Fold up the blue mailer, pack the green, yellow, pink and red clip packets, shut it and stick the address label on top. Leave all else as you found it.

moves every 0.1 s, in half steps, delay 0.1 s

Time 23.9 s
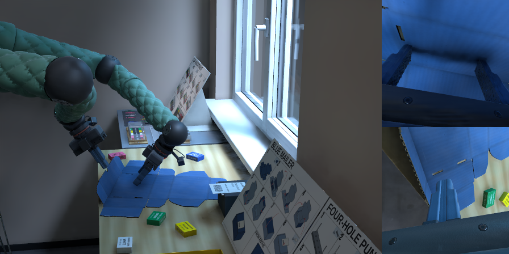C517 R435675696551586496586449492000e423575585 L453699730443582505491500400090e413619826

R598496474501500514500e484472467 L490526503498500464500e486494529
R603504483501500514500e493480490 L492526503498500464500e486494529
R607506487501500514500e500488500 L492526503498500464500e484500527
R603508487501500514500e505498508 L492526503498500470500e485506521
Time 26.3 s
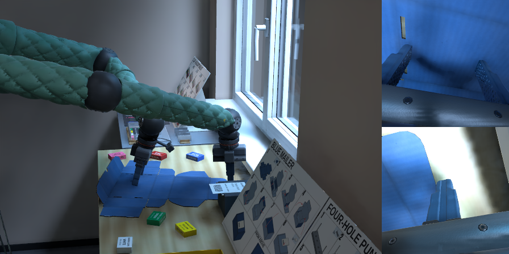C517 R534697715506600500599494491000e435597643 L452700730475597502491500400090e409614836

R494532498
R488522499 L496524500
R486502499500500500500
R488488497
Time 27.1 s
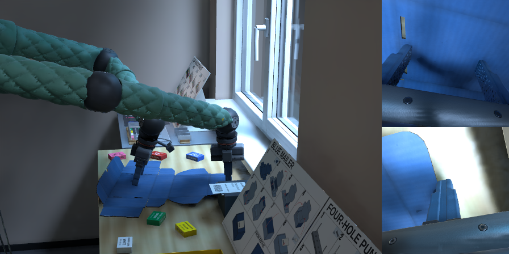C517 R532693716506600500599494491000e436594639 L452700730474597503491500400090e409614836

R476424500501500514500e505474508
R470422500501500518500
R462418501501500520500
R454420501501498522500
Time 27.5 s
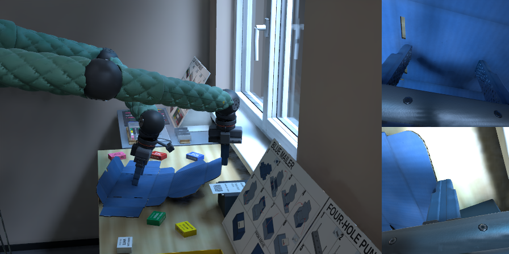C517 R526676716495600501599505491000e437585635 L452700730474597503491500400090e409614836

R450422501502498524500e500480502
R442426504501500522500e500474496
R452440503501500516500
R502480498500500502500
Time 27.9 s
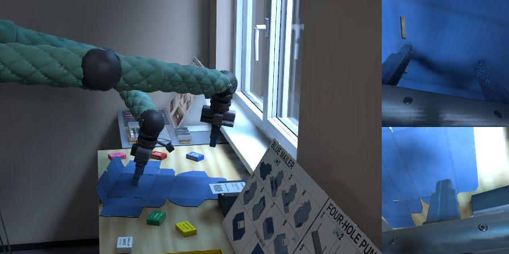C517 R515661717481598501598519491000e436578630 L452700730474597503491500400090e409614836

R556530492499500488500
R568564494499500482500
R560582494499500480500e500554558
R544588493499500480500e497556548
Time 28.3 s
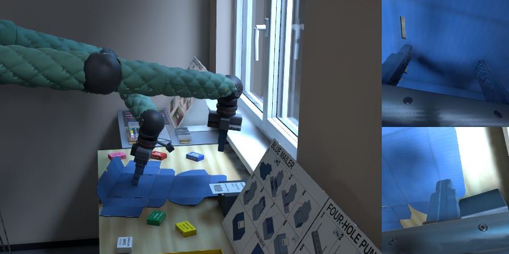C517 R528673716492600501599508491000e437585637 L452700730474597503491500400090e409614836

R532596494499500482500e497564552
R524600496499500486500e489570553
R518592497499500488500e490570555
R510558497499500492500
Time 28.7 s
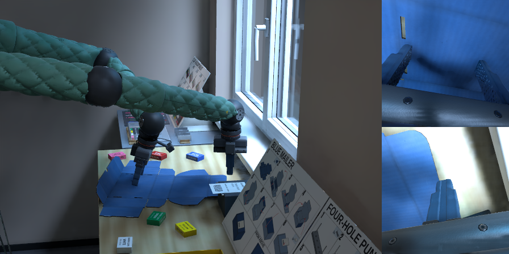C517 R534694715502600500600499491000e436597644 L452700730474597503491500400090e409614836

hold
hold
hold
hold
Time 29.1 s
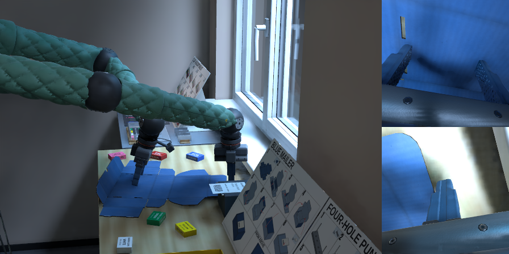C517 R535696715503600500600497491000e435598645 L452700730474597503491500400090e409614836

hold
hold
R498498496
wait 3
R486512501500500504500
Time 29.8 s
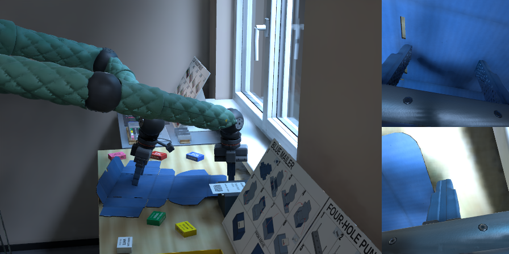C517 R535696715503600500600497491000e435598645 L452700730474597503491500400090e409614836

R476520502501500508500
R478498499503500510500
R482462499503500514500
R474436500501500518500
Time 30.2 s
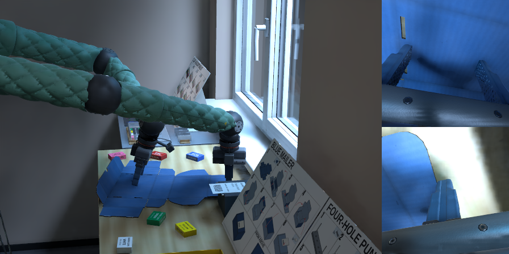C517 R532697715498600501600502491000e435599644 L452700730474597503490500400090e409614836

R466420500501498522500e507476520
R456414501502498526500
R446414502502500530500
R438418502502500532500
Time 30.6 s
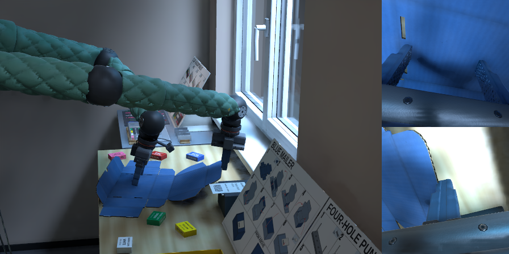C517 R525679716482598502598518491000e436590641 L452700730474597503490500400090e409614836

R430422503504498534500e504488506
R424430503504498536500e502492504
R420436505502500534500e500496498
R416442506502500534500e500504494
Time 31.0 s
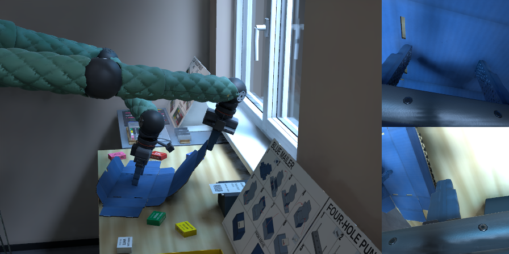C517 R511664717459591504591541492000e437585635 L452700730474597503490500400090e409614836

R420456503502500534500e500516500
R436492504504500534500e499538518
R452528503504500534500e497554538
R466560502502500526500
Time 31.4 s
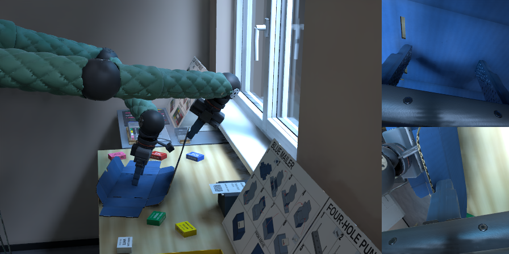C517 R496658718439579506578562493000e436590634 L452700730474597503490500400090e409614836

R474576502501500516500
R478586499501500510500
R482586497500500506500e493558547
R498498498500500498514 L498498498500500500500
